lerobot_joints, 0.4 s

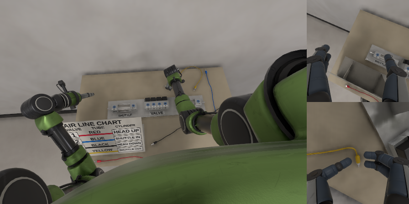R joints 8 12 67 -25 -55 -131, 549 -313 890, -8 8 -99, -69 72 11, 25, tips 0 -22 129, 12 21 131, -12 21 130. L joints 13 -5 131 39 -101 87, 490 247 1174, 47 13 -87, 9 -99 -10, 126, tips 0 75 145, 12 -74 147, -12 -74 147. Torso joints 840. Base. Head -19 67. Camera 89 -19 1822, 37 -13 -92, -32 -95 0
{"right_j1.pos": 7.6, "right_j2.pos": 11.6, "right_j3.pos": 67.4, "right_j4.pos": -25.5, "right_j5.pos": -54.7, "right_j6.pos": -131.0, "right_grip.pos": 20, "right_thumb_x.pos": 0.0, "right_thumb_y.pos": -21.8, "right_thumb_z.pos": 129.3, "right_index_x.pos": 11.5, "right_index_y.pos": 20.6, "right_index_z.pos": 130.8, "right_middle_x.pos": -11.5, "right_middle_y.pos": 20.5, "right_middle_z.pos": 130.3, "left_j1.pos": 12.9, "left_j2.pos": -5.1, "left_j3.pos": 131.1, "left_j4.pos": 39.1, "left_j5.pos": -101.2, "left_j6.pos": 87.3, "left_grip.pos": 100, "left_thumb_x.pos": 0.0, "left_thumb_y.pos": 75.2, "left_thumb_z.pos": 145.4, "left_index_x.pos": 11.5, "left_index_y.pos": -74.1, "left_index_z.pos": 146.5, "left_middle_x.pos": -11.5, "left_middle_y.pos": -74.1, "left_middle_z.pos": 146.5, "t1.pos": 840.5, "forward.pos": 0.0, "left.pos": 0.0, "turn_left.pos": 0.0, "pan.pos": -18.8, "tilt.pos": 66.6}

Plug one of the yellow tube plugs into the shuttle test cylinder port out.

{"right_j1.pos": 6.8, "right_j2.pos": 12.7, "right_j3.pos": 65.0, "right_j4.pos": -25.5, "right_j5.pos": -53.5, "right_j6.pos": -130.1, "right_grip.pos": 20, "right_thumb_x.pos": 0.0, "right_thumb_y.pos": -21.3, "right_thumb_z.pos": 129.6, "right_index_x.pos": 11.5, "right_index_y.pos": 20.9, "right_index_z.pos": 130.9, "right_middle_x.pos": -11.5, "right_middle_y.pos": 20.2, "right_middle_z.pos": 130.0, "left_j1.pos": 12.9, "left_j2.pos": -5.0, "left_j3.pos": 131.1, "left_j4.pos": 39.1, "left_j5.pos": -101.2, "left_j6.pos": 87.3, "left_grip.pos": 100, "left_thumb_x.pos": 0.0, "left_thumb_y.pos": 75.2, "left_thumb_z.pos": 145.4, "left_index_x.pos": 11.5, "left_index_y.pos": -74.1, "left_index_z.pos": 146.5, "left_middle_x.pos": -11.5, "left_middle_y.pos": -74.1, "left_middle_z.pos": 146.5, "t1.pos": 840.4, "forward.pos": 0.0, "left.pos": 0.1, "turn_left.pos": 0.0, "pan.pos": -18.8, "tilt.pos": 66.5}
